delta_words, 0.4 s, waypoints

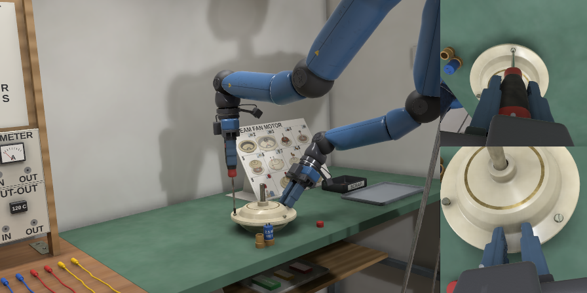R 180 374 1397, -60 74 -31, -46 0 89, 20. L 18 225 1344, 0 100 1, -8 -1 100, 30. Base. Camera 438, -1 14 99, 100 6 0

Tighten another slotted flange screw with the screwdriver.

R down 3 near 1 tipaway 0 L down 7 away 1 cw 37 close 29
